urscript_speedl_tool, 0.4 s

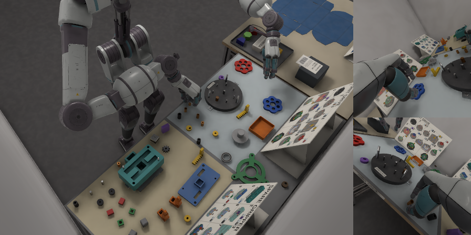R 105 1371 1009, 4 100 -2, 88 -4 -48, 13, tips 22 35 153, 23 81 155, 9 55 92. L 471 1280 1120, -1 88 -48, 1 48 88, 30, tips 21 -33 153, 30 -83 155, 6 -83 155. Base. Camera 2249, 2 83 56, 100 -3 0

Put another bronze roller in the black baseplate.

speedl(in_tool([0.000, 0.000, 0.000, 0.00, 0.00, 0.00]), a=5) # right
rq_move(244) # right
set_thumb([0.000, 0.011, 0.000]) # right
set_index([0.003, -0.014, 0.000]) # right
set_middle([0.000, 0.000, 0.000]) # right
speedl(in_tool([0.000, 0.000, 0.000, 0.00, 0.00, 0.00]), a=5) # left
rq_move(191) # left
set_thumb([0.000, 0.000, 0.000]) # left
set_index([0.000, 0.000, 0.000]) # left
set_middle([0.000, 0.000, 0.000]) # left
set_base([0.000, 0.000, 0.000])
